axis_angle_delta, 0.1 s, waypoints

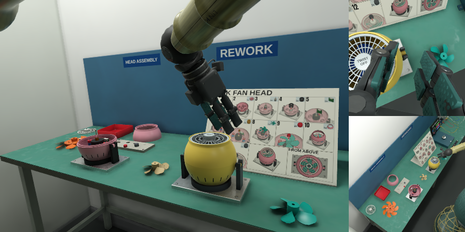R 638 -406 217, 44 -28 -85, -55 -83 -2, 37. Base. Camera 84 -605 366, 82 53 -21, 53 -85 -7

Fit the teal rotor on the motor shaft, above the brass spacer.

position: 0.1 -7.1 -2.6; rotation: -0.03 0.04 -1.00 11.3
base: 0.0 0.0 0.0
